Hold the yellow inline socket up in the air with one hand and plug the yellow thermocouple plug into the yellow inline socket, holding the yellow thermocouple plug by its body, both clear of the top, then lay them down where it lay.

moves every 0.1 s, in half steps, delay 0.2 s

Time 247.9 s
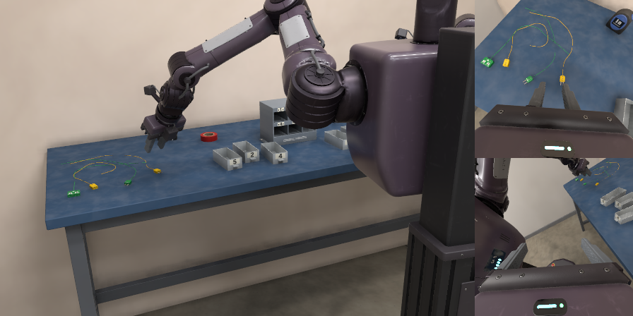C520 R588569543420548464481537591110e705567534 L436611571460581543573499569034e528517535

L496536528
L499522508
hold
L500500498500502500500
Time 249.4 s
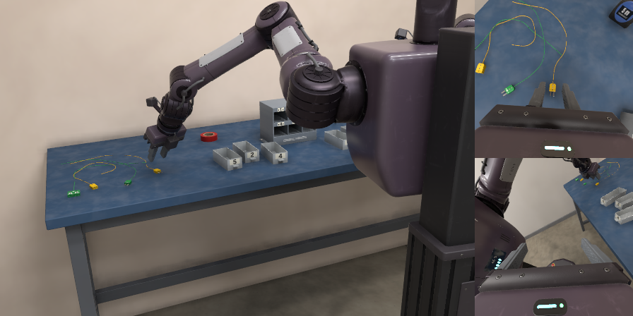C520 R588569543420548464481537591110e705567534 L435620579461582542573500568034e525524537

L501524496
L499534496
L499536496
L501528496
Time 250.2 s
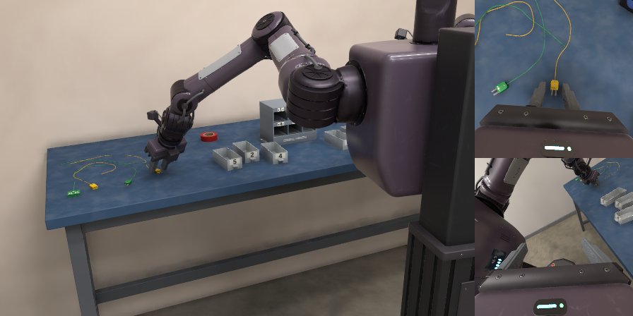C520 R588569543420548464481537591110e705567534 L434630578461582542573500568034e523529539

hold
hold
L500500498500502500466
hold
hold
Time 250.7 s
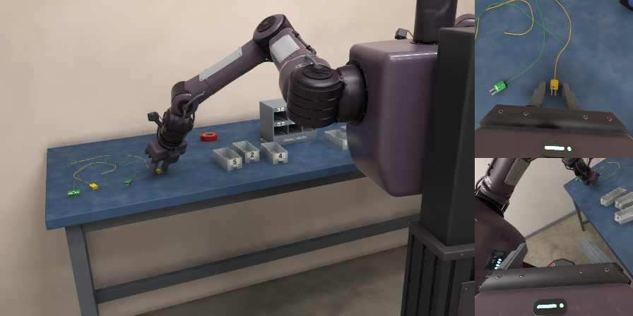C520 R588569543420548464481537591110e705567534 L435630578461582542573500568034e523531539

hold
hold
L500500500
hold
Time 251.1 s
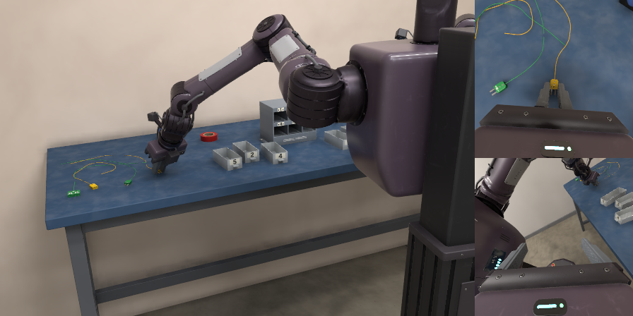C520 R588569543420548464481537591110e705567534 L435630578461582542574500567015e523531539

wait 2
R488500502502498500460 L502484498
R472504510506498503460 L506468499500502500500
R455506520509496505460 L514454498504514503500
R438508525511494506500 L527448496508530503500
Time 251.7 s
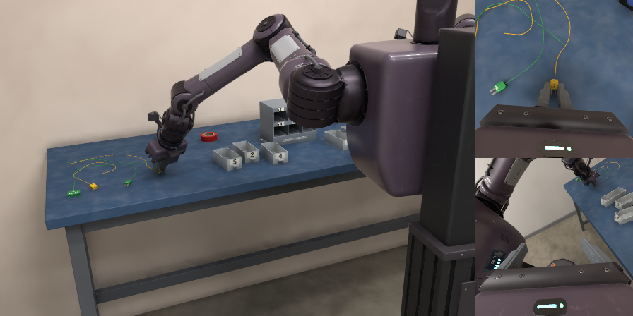C520 R586569544421548463480536591110e702568537 L435628579461582543574500567015e524529539

R423510529513494506460 L537450495510542501500
R416512534515494506460 L543456494512550502500
R414512536515492506466 L548460493514552502500
R412514534515492508500 L552462493514552502500
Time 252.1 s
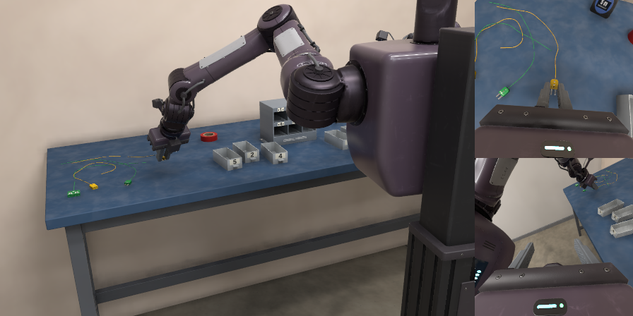C520 R571572550420548464474528593068e687570549 L442618578472579555588499547015e525524537

R412514534517494509500 L556464492514554504500e462488486
R414514534517494509500 L558466488514554504500e451478479
R414514534515492508500 L559468486514554502500e442470469
R414516532515492508500 L561472487512554502500e441468463
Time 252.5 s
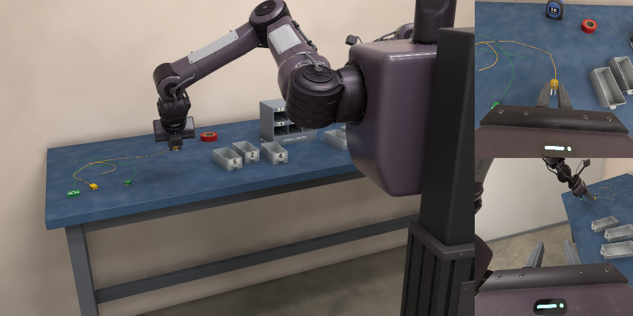C520 R554575557420548464468517593041e674570556 L452611577491573568599499514015e520521535

R412518532517494509500 L563474487512554502500e443468459
R412520532517494509500 L565474485512554502500e447474460
R415522530515492508500 L565474483514554504500e451480460
R415522526515492508500 L565476483514554504500e454478457
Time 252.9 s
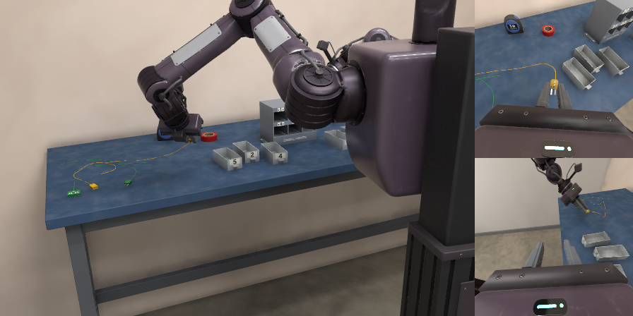C520 R534579564420547464461504592041e657567561 L464605575518566573597502475015e509514527

R416524522517494509500 L565476483512554504500e454480455
R416528518517494509500 L563478481512554504500e460486458
R423532513513494508500 L559480480512552504500e465494464
R434532506509496505500 L555482482510546501500e472498474
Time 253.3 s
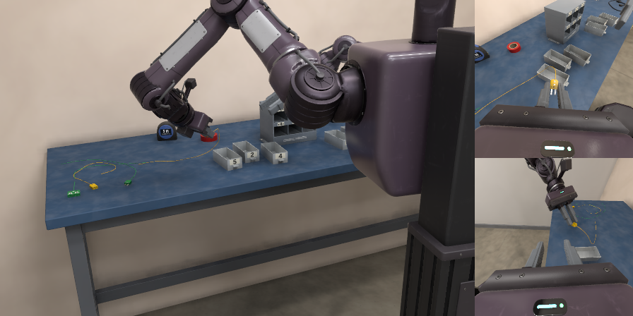C520 R512585570419547464454489588041e634562562 L480600571548560564576510435015e498507515

R456524500 L542486486508534501500e477498478
R477516495 L528490490506522503500e481500481
R493508495502502502500 L517492492502512500500e486502488
L509496495500504500500
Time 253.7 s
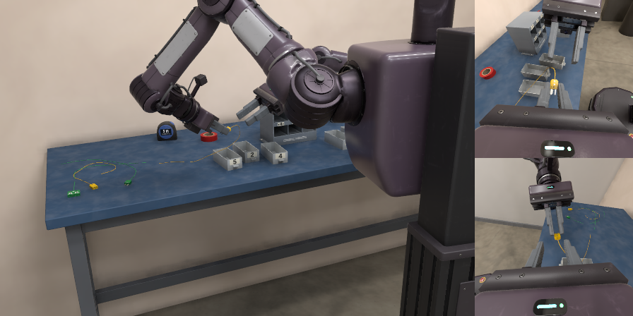C520 R499591571419547464452483586041e624561560 L489597568563557552554515417015e494506511

hold
hold
R502498498
hold
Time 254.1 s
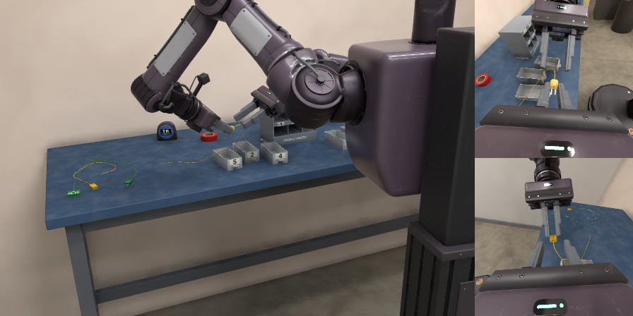C520 R498593571419546465453482586041e623562560 L491596568566557549550516415015e493505509

L502498498
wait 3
R505498497
L504498499
R505496497
hold
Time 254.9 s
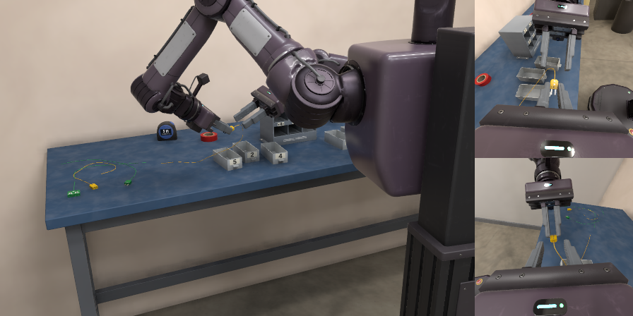C520 R498593571419546465453482586041e623562560 L491596568566557549550516415015e493505509

hold
hold
R495506495
R487514492500498500500
R482520487
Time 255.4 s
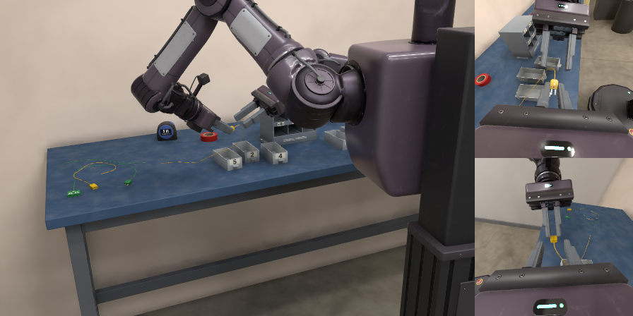C520 R498592571419546465453482586041e623562559 L491596568566557549550516415015e493505509

R481520489500498500500
R485516492
R491510495
hold
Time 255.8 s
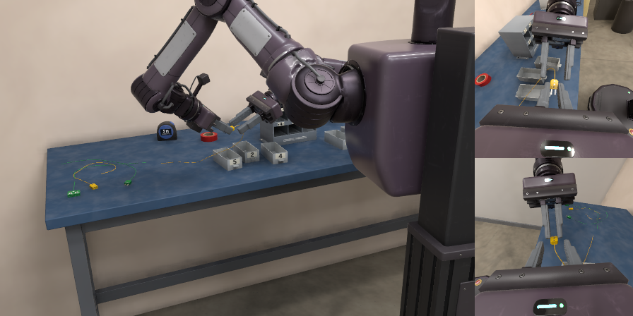C520 R494597569419546463451483586041e619563558 L491596568566557549550516415015e493505509

hold
R505498497500500500460
hold
R502498498
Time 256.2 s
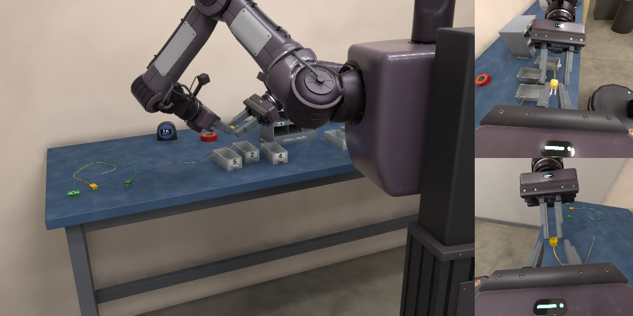C520 R493598569419547463451483586041e617563557 L491596568566557549550516415015e493505509

hold
hold
hold
hold
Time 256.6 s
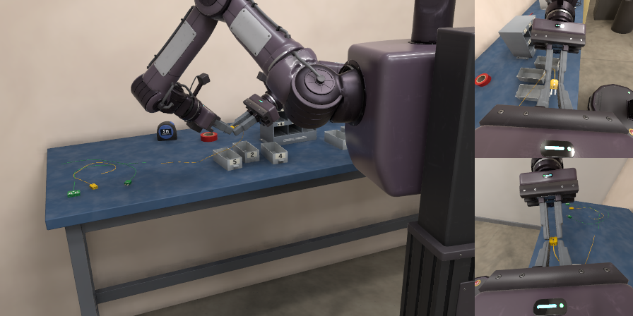C520 R493598569419547463451483586016e617563557 L491596568566557549550516415015e493505509

hold
L502498498500500500519
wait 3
R505498497500500502500
hold
hold
